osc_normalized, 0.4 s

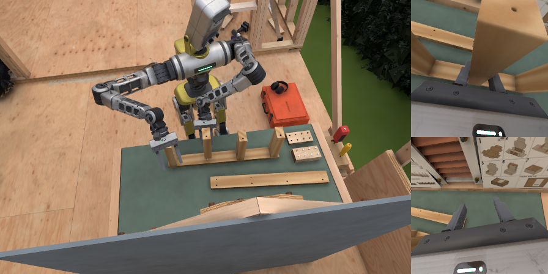R 534 -330 341, 78 0 -62, 0 -100 0, 62. L 404 -126 160, 75 -25 -62, -32 -95 0, 38. Base. Camera 1036 -355 1317, -49 17 -85, 39 92 -4

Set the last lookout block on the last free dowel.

[0.000, 0.000, 0.000, 0.000, 0.000, 0.000, -0.12, 0.028, -0.054, -0.117, 0.000, 0.000, 0.000, 0.61, 0.000, 0.000, 0.000]
